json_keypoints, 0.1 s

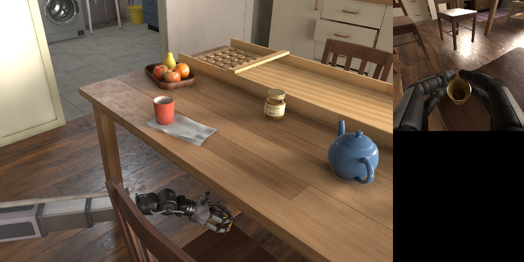R 1002 70 485, 88 5 -47, 6 -100 0, 4, tips 18 -12 143, 18 8 142, -18 26 147, -18 -25 147. Camera 805 -833 1423, 8 85 -52, 100 -9 0
{"arm": {"points": [896.5, 64.1, 541.3, 1001.7, 82.1, 485.1, 1003.1, 58.1, 485.1], "thumb": [18.3, -11.7, 143.0], "index": [18.4, 8.4, 142.1], "middle": [-18.4, 25.5, 146.7], "ring": [-18.4, -25.0, 147.0]}}

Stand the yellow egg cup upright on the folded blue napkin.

{"arm": {"points": [896.6, 64.1, 547.8, 1001.7, 82.0, 491.6, 1003.1, 58.2, 491.5], "thumb": [18.2, -11.4, 142.5], "index": [18.4, 8.0, 141.2], "middle": [-18.4, 6.7, 140.3], "ring": [-18.4, -5.9, 140.5]}}
